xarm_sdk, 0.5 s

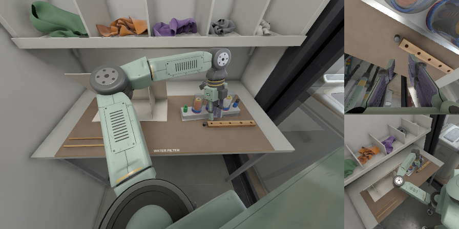R 485 -367 909, -28 -5 -96, 17 -99 0, 30. Base. Head -24 47. Camera 229 -33 1308, 62 -28 -73, -41 -91 0
arm.set_servo_cartesian([484.9, -366.7, 908.9, 179.9, 16.7, 9.6])
arm.set_gripper_position(215)
base.move(0.0, 0.0, 0.0)
head.move(-24.1, 47.0)

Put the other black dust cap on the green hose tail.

arm.set_servo_cartesian([498.2, -339.2, 896.3, 179.6, 16.9, 31.4])
base.move(0.1, 0.1, 0.0)
